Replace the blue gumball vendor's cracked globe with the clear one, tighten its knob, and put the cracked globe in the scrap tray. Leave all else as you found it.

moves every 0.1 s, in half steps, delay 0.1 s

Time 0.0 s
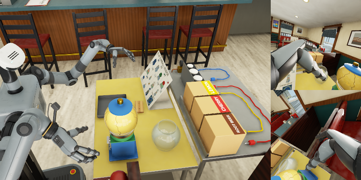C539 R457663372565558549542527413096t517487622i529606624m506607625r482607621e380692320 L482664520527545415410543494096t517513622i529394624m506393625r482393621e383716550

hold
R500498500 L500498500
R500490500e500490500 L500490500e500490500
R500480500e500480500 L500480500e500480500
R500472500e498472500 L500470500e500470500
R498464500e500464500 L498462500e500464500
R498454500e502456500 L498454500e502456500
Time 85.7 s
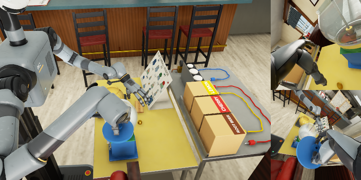C539 R486653385500600500516500599015t517524608i526566609m506545564r486543556e409633322 L503709480527596490433526570096t517523616i530384618m506382618r481383616e396672545

R497490602500494500500 L519590541511506526500
R499490601502494498500 L519590539511506528500
R499492601502494498500 L517592539511506526500
R497498602502494500500 L514590530509506521500
R497504602502492500500 L510578517504504513500
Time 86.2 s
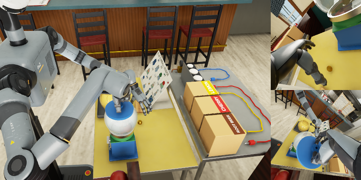C539 R485651413500600500511500599014t517524608i526566609m506545564r486543556e425634329 L507734491504600499434504575096t517523616i530384618m506382618r481383616e409668544

R495512600502492500500 L503558506
R492526596502492500500 L498532502
R491536588502492498500
R492542565502494498500
R495542540
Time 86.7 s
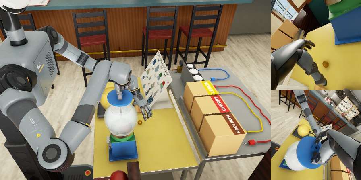C539 R484658438500600500503500600014t517524608i526566609m506545564r486543556e440639342 L507745493500600499435500576096t517523616i530384618m506382618r481383616e413669540

R498528516500498500500
hold
hold
hold
L500500500
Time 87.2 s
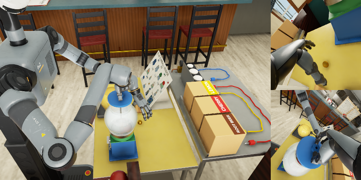C539 R484663441500600500502500600014t517524608i526566609m506545564r486543556e441642345 L507745492500600500435500576096t517523616i530384618m506382618r481383616e413669540

Lt500499501i500501501m500501501r500501500
Lt500496503i500504503m500504503r502523504
Lt500492504i499508504m500507504r505559491
Lt500491504i499509504m500509504r506570462
Lt500493503m500507504r503546452
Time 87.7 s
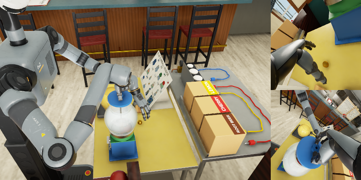C539 R484663441500600500502500600014t517524608i526566609m506545564r486543556e441642345 L507745492500600500435500576096t517520619i530388621m506386621r484413618e413669539

Lm500504502r501516464
hold
Lr500501494
R500500500 Lt500497501i499508502m500503500
R500514500500500498500 Lt500492502i499514502m500509500
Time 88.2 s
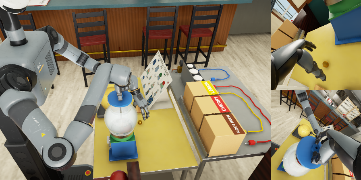C539 R484663441500600500502500600014t517524608i526566609m506545564r486543556e441642345 L507745492500600500435501576096t517513622i529394623m506393624r487460568e413669539

R498526500499500496500 Lt500488501i498516501m500513500
R498520500 Lt500490501i499512500m500512500
Lt500489500i499511500m500512500
Lt500488500i499512500m500512500
Lt500489500i500505500m500512500
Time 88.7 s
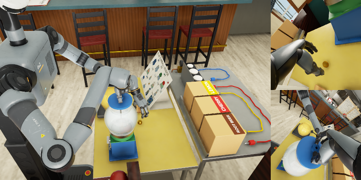C539 R484666441501600499502501600014t517524608i526566609m506545564r486543556e440644344 L507745492500600500435501576066t517497624i527416625m506411624r487460567e413669539

Lt500489500i500505500m500506500
R500502500 Lt500497500i500502500m500505500
R500506500 Lt500497500m500503500
R500508500498500500500 Lt500501500i500501500m500501500
R498510500 Lt500491499i500505499m500504499r500500499
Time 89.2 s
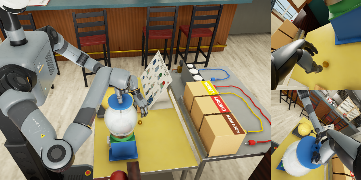C539 R484667441502600499502501600014t517524608i526566609m506545564r486543556e440644344 L507745492500600500435501576047t517486624i526423625m506422624r487460567e413669539

R498510502 Lt500497500i500501500m500501500r500499500
R500510500t503521492 Lt500493499i500503500m500504500r500500499
R500510500 Lt500502500i500498500m500499500r500500501
R500510500502500500500 Li500498500m500499500
R500508500504500502500
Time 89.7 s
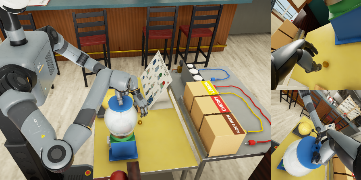C539 R484671441502600498502502600014t516525608i526566609m506545564r486543556e439645345 L507745492500600500435501576040t517481623i526425624m506424624r487460567e413669539

R500510498503500504500
R500514498503500506500
R500500500500500500500
R500498500498500500500
R502500500500500500500
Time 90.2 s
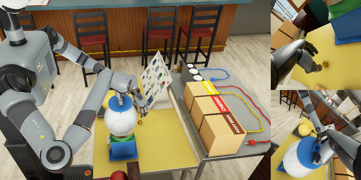C539 R484671441500600500502500600014t515525608i526566609m506545564r486543556e439645344 L507745492500600500435501576043t517483623i526423625m506423624r487460567e413669539

hold
hold
hold
R500496500502500502500
R500494500
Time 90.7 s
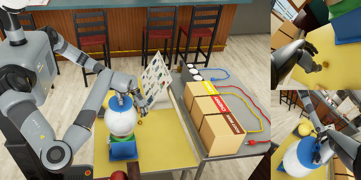C539 R484671441500600501502499600014t515525608i526566609m506545564r486543556e439645344 L507745492500600500435501576043t517483623i526423625m506423624r487460567e413669539

R500492500
R500490500
R498492500
hold
R500498500
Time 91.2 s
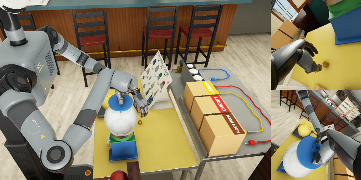C539 R484669441499600501502499600014t515525608i526566609m506545564r486543556e439645344 L507745492500600500435501576043t517483623i526423625m506423624r487460567e413669539

hold
hold
R498504500
R498508500500500502500
R498510500
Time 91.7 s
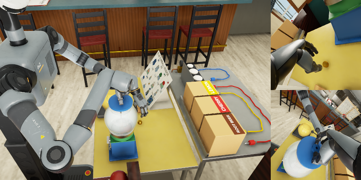C539 R484670441499600501502499600014t515525608i526566609m506545564r486543556e439645344 L507745492500600500435501576043t517483623i526423625m506423624r487460567e413669539

R500510500t506521492
R500512498498500500500
R498510498500500502500
R498508498501500504500
R500506500503500504500
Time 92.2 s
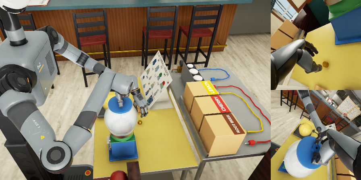C539 R483673441497600501502499600014t516525608i526566609m506545564r486543556e438646344 L507745492500600500435501576043t517483623i526423625m506423624r487460567e413669539

R500506502
R498508502
R498508502
R498506502498500498500
R498504502497500496500
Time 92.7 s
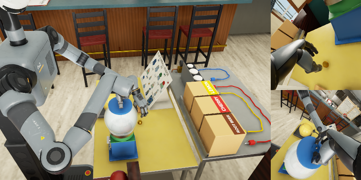C539 R483675441495600502502498600014t516524608i526566609m506545564r486543556e438647345 L507745492500600500435500576043t517483623i526423625m506423624r487460567e413669539

R496504501495500493500
R498504502495500493500
R498504500495500495500
R498506500
R500506500
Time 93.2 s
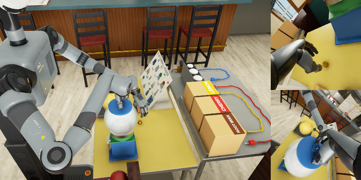C539 R483676441500600498502502600014t516524608i526566609m506545564r486543556e438647345 L507745492500600500435501576043t517483623i526423625m506423624r487460567e413669539

hold
R500504500
hold
hold
R500500500500500500500
hold
hold
hold
R500498500
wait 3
R500500500t505516495i499483490 L500522500
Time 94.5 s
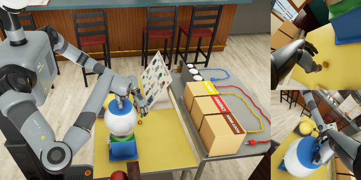C539 R483676441500600498502502600014t516524608i526566609m506545564r486543556e438647345 L507745492500600500435501576043t517483623i526423625m506423624r487460567e413669539

Rt502506498i500494497 L502548500
Rt500499500i500501500 L504566501
Rt499499500 L504570501
Rt499498500i500502500 L502560502
Rt500497500i500502500 L500544502
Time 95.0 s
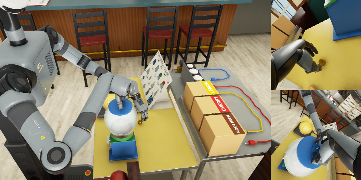C539 R483676441500600498502502600016t516523608i526567609m506545564r486543556e438647345 L508758492500600499435500576043t517483623i526423625m506423624r487460567e417671533

Rt500494500i500506500m500500502r500499502 L502530500
Rt501493500i501508500m500499506r500499505 L500524500
Rt501496500m500498507r500498506 L500514500
Rt501499499i500503500m500499507r500498506
Rm500500505r500499505
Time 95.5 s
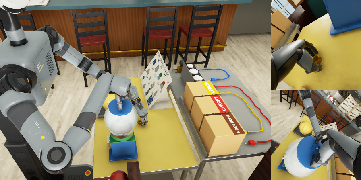C539 R483677441500600498502502600027t517516608i527576609m506543569r487541561e438647345 L508766492500600499435501576043t517483623i526423625m506423624r487460567e420672528

Rr500500504
Rm500501502
hold
hold
R498486500 Lt500494500i500505500m500505500
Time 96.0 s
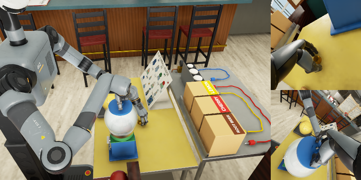C539 R483676441500600498502502600027t517516607i527576609m506544574r487540566e438647345 L508766492500600500435501576043t517483623i526423625m506423624r487460567e420672528

R498470500 Lt500489500i499511500m500511500
R500448500 Lt500488500i499512500m500511500
R500434500 Lt500490500i499510500m500511500
R500438500 Lt500498499i500501499m500500499r500500499
R500452500 Lt501485495i500506497m500505497r500500497
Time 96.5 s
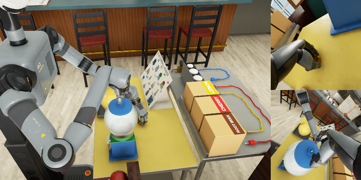C539 R483665441501600498502502600027t517516607i527576609m506544575r487540567e440643345 L508766492500600499435501576023t517474624i525434625m506434625r487460567e420672528

R500474500 Lt503471489i499512495m500511494
Lt504468487i499516495m500515494r500500497
Lr500500497
Lt504469487i498519494m500517493r500500497
Lt504472489i499518495m500516494r500500497
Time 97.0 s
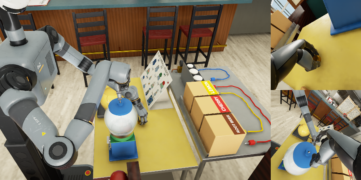C539 R483660441500600498502502600027t517516607i527576609m506544575r487540567e442641345 L508766492500600500435500576019t517470622i525434624m506434624r487460562e420672528

Lt503479493i499514496m500512496r500500497
Li499513496
Lr500499497
hold
hold
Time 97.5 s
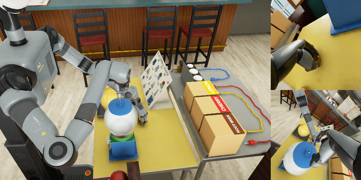C539 R483660441500600498502502600027t517516607i527576609m506544575r487540567e442641345 L508766492500600500435500576020t517471623i525435624m506434624r487459558e420672528

R501492480499502496500 L498474500r500499499
R504484456499504492500 L496446498
R503480432499506490500 L491420489500498500500
R501480413500506488500 L487406478500496500500t503476492m500512495r500499500
R500482405500506488500 L482400469500494500500t504472490i499515495m500514494
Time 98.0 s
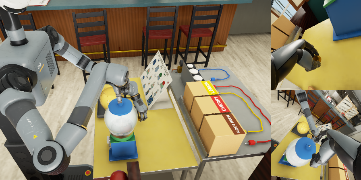C539 R484657430506600497505502600027t517516607i527576609m506544575r487540567e437639339 L507753491500600500434500575020t517471623i525435624m506434624r487458557e415672534

R502486404500506488500 L482398465500492500500t504469487i499517494m500516493
R502492405500508488500 L484398468498494500500t504468486i499518493
R502494405498508488500 L487400472498494500500
R500496405498506488500 L487398474500494500500m500517493
R500498405498506488500 L487398474500494500500
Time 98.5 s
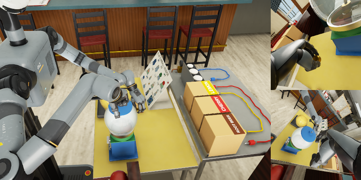C539 R485654404518598497512501599027t517516607i527576609m506544575r487540567e416633325 L503726483501600499429501571019t516470623i525435624m506434624r486457557e408670542

R500500403498506488500 L487396474500494500500
R500498403498506488500 L487398472500494502500
R502498404497506490500 L487398472500496502500
R504496408497506490500 L488398470500496502500
R504496422497506492500 L486400468500496500500
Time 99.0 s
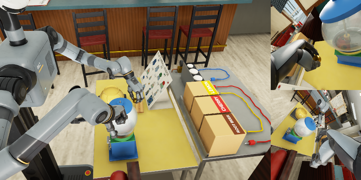C539 R485653381528596495517500599027t517516607i527576609m506544575r487540567e396635320 L500701477501600499426501567019t516470623i525435624m506434624r486457557e410667544

R501496442497504494500 L482402465500496500500
R502498468 L479404461500496500500
R501498490498502500500 L476408453500496502500
L473414446500496502500
L469420440500496502500
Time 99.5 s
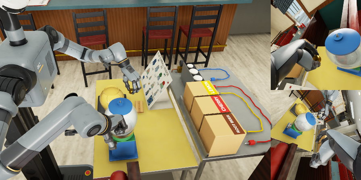C539 R486652368533594492520501598027t517516607i527576609m506544575r487540567e390639321 L494673465501600499423501563019t516470623i525435624m506434624r486457557e420663542

L465430431500496500500
L459440424500496500500
L458452422
L461468428500498502500
L472492450t506469487m500517492
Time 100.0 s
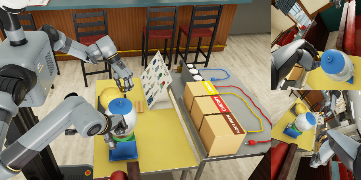C539 R486652368533594492521501598027t517516607i527576609m506544575r487540567e390639321 L484656446501600499421501561019t516470623i525435624m506434624r486457557e434660531

L485512474
R500500502 L493514491
L498506500
hold
hold
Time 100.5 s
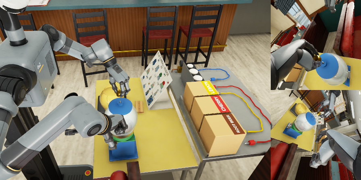C539 R486652368533594492521501598027t517516607i527576609m506544575r487540567e390639321 L481658441500600499420501560019t518471623i525435624m506435624r486457557e436660526

L500512498500500498500
L500526500
L500530502499500496500
L498526502
L498522502499500496500
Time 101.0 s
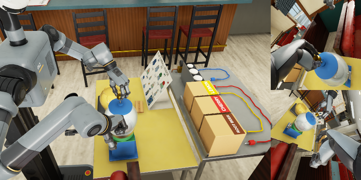C539 R486653368533594492521501598027t517516607i527576609m506544575r487540567e390639321 L481663440502600499420503560019t518471623i525435624m506435624r486457557e434662528

L500516500
L500510500
hold
Lt503468487
hold
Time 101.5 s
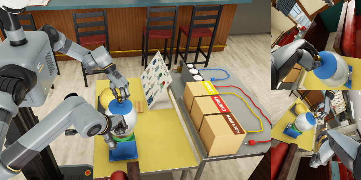C539 R486652368533594492521501598027t517516607i527576609m506544575r487540567e390639321 L481666440504600499420504560019t518471623i525435624m506435624r486457557e431663529

hold
L500502500
L500506500
L500508500
L500508502
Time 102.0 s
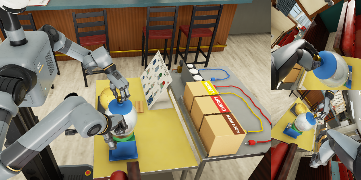C539 R486652368533594492521501598027t517516607i527576609m506544575r487540567e390639321 L481667440504600498420504560019t517471623i525435624m506435624r486457557e431663530

L500508502
L500508500
L500508500
L500508500
hold
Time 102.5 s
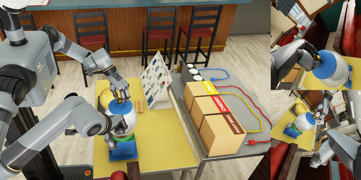C539 R486652368533594492521501598027t517516607i527576609m506544575r487540567e390639321 L482669441504600498420504560019t517471623i525435624m506435624r486457557e430664530

hold
L504500501501510504500
L506498499503520508500
L506498499503532506500
L504498501502542502500
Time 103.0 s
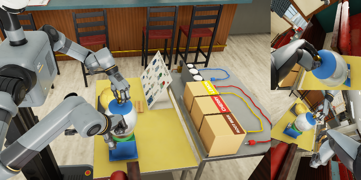C539 R486652368533594492521501598027t517516607i527576609m506544575r487540567e390639321 L482669440500600500427500568019t517471623i525435624m506435623r486457557e431663530

L502498500500552500500
L504500502500558500500
L504498502500562500500
L504498501500562500500
L504498501500558500500
